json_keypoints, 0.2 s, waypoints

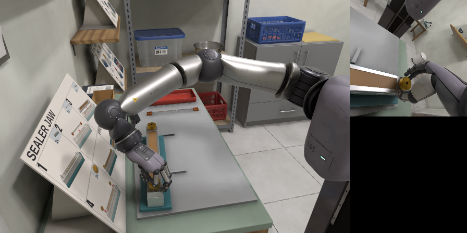R 509 -48 87, 0 0 -100, -81 59 0, 37, tips 13 14 104, 20 64 105, 5 64 105, -9 34 55. Base. Camera 525 413 544, -13 -85 -51, -99 16 -1
{"arm": {"points": [508.3, -47.1, 207.2, 531.7, -64.6, 87.3, 485.5, -30.8, 87.0], "thumb": [13.1, 14.4, 104.4], "index": [20.1, 64.5, 105.4], "middle": [5.1, 63.9, 105.3], "ring": [-8.5, 33.8, 55.5]}, "base": [0.0, 0.0, 0.000]}

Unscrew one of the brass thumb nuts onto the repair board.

{"arm": {"points": [507.9, -46.0, 209.3, 515.9, -74.6, 89.6, 501.2, -18.9, 89.1], "middle": [4.9, 64.0, 105.3], "ring": [-8.5, 34.0, 54.8]}, "base": [0.1, 0.0, 0.000]}
